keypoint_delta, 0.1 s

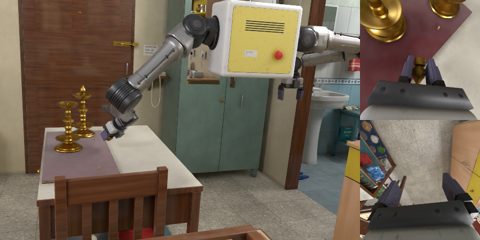R 575 271 1754, 0 100 0, 97 0 25, 94. L -315 478 1587, -61 67 43, 58 0 81, 30. Base. Camera 560, 1 23 97, 100 -6 0

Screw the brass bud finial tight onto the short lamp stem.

R500500500 L499497500483499476518500524 B500500500
